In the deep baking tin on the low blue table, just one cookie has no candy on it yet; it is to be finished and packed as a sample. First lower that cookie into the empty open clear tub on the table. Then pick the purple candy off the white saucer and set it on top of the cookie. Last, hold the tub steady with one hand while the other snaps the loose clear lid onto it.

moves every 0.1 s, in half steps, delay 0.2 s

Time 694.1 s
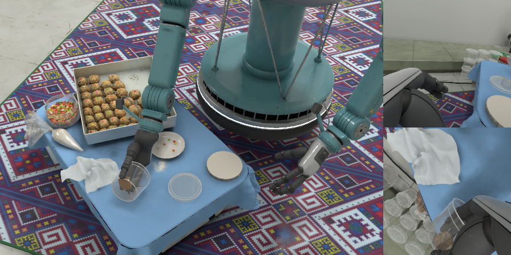C546 R464695392468500405500600500030t516524624i521570625m504570625e495613478 L561705408427566518524500597095t515508624i521398625m504398626e626613446

R498498501498500501500i500497499
R500498503497500502500
R500498503
R501498502498500501500
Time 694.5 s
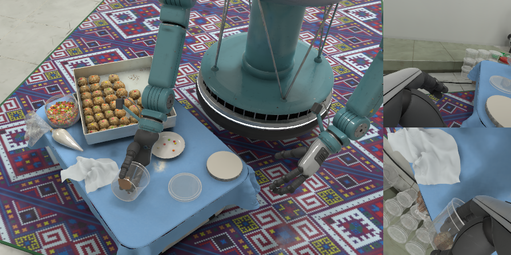C546 R464694392468499405499600499030t516524624i521569625m504570625e495613478 L561705408427566518524500597095t515508624i521398625m504398626e626613446

R501498502498500501500
R501500502497500500500
hold
R500500500498500501500i500498500
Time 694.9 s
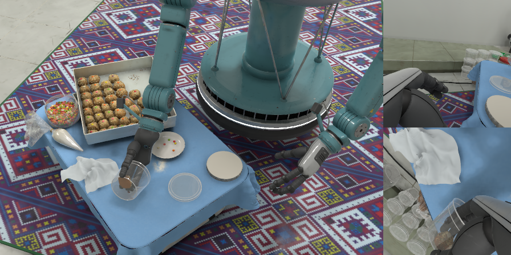C546 R464694392468497405499600497030t516524624i521569625m504570625e495613478 L561705408427566518524500597095t515508624i521398625m504398626e626613446

R500500500
hold
hold
hold
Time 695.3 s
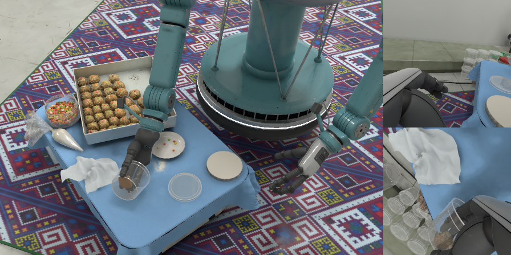C546 R464694392468496405498600497030t516524624i521570625m504570625e495613478 L561705408427566518524500597095t515508624i521398625m504398626e626613446

hold
hold
hold
hold
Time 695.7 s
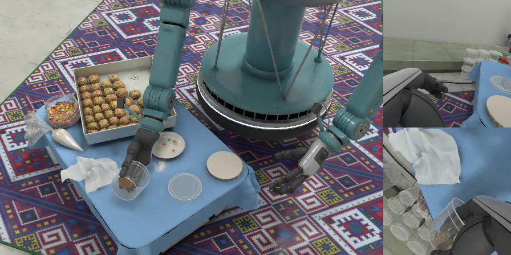C546 R464694392468496405498600497030t516524624i521570625m504570625e495613478 L561705408427566518524500597095t515508624i521398625m504398626e626613446

hold
hold
hold
hold
hold
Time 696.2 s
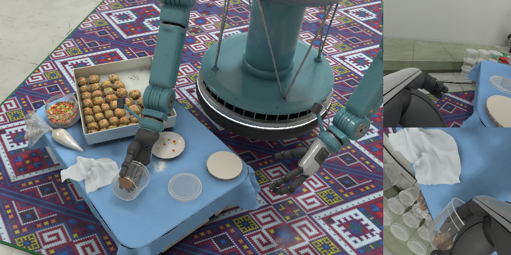C546 R464694392468496405498600497030t516524624i521570625m504570625e495613478 L561705408427566518524500597095t515508624i521398625m504398626e626613446

hold
hold
hold
hold
hold
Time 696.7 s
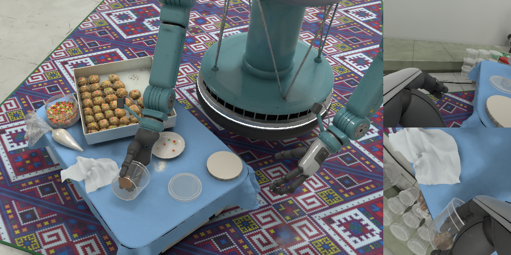C546 R464694392468496405498600497030t516524624i521570625m504570625e495613478 L561705408427566518524500597095t515508624i521398625m504398626e626613446

hold
hold
hold
hold
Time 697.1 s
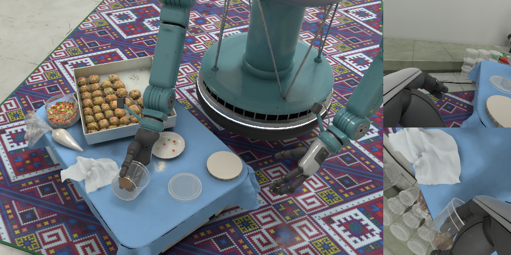C546 R464694392468496405498600497030t516524624i521570625m504570625e495613478 L561705408427566518524500597095t515508624i521398625m504398626e626613446

hold
hold
hold
hold
